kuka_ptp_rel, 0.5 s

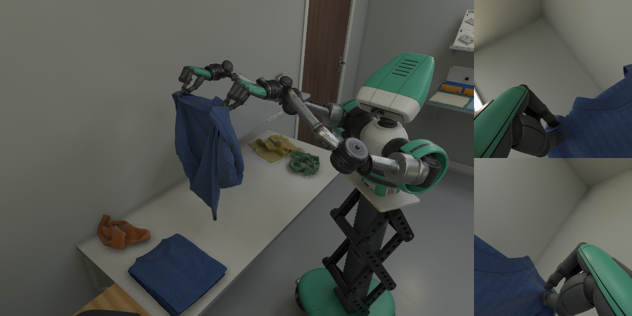R joints 104 15 -12 20 64 -46 -43, 764 -247 718, 74 33 -59, 53 24 81, 0, tips 14 31 124, 18 43 123, 6 45 63, -10 43 56, -22 42 51. L joints 106 -2 -64 62 5 -81 61, 643 -42 722, 80 18 -58, -56 -12 -82, 0, tips 13 -34 124, 17 -50 125, 6 -45 63, -10 -43 56, -22 -42 51. Torso joints 378. Base. Camera 888 982 1170, -22 -82 -53, -96 27 -2

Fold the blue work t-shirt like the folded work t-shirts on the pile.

R: PTP_REL {A1 -12.15, A2 1.76, A3 0.45, A4 15.30, A5 -0.30, A6 -0.80, A7 4.59}
L: PTP_REL {A1 -4.16, A2 4.20, A3 -3.92, A4 8.45, A5 -1.68, A6 -3.82, A7 5.00}
L: GRIP(0.1)
SET_torso({t1 -0.8})
